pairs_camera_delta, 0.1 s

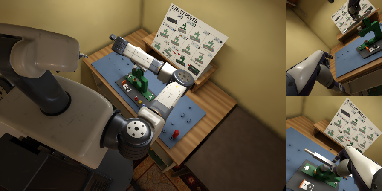R -44 -203 949, -5 48 87, 76 -54 34, 0, tips 14 36 124, 16 58 126, 7 45 63, -10 43 56, -22 41 51. L -385 -194 961, 19 28 94, -66 75 -9, 71, tips 15 12 123, 15 -105 123, 6 -44 74, -10 -41 66, -22 -40 59. Base. Camera 961, 5 -52 -86

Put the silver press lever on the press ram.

R: position x=+0 y=+2 z=+1 rotation rx=+1.1 ry=+0.0 rz=+0.7 grip=+1 thumb thumb_x=+2 thumb_y=+17 thumb_z=-6 index index_x=+3 index_y=-18 index_z=-7 middle middle_x=+0 middle_y=-1 middle_z=+0 ring ring_x=+0 ring_y=+0 ring_z=+0 little little_x=+1 little_y=+0 little_z=+0 | L: position x=+0 y=+0 z=+0 grip=+1 index index_x=+0 index_y=+0 index_z=+0 middle middle_x=+0 middle_y=+0 middle_z=+0 ring ring_x=+0 ring_y=+0 ring_z=+0 little little_x=+0 little_y=+0 little_z=+0 | base forward=+0 left=+0 turn_left=+0.0
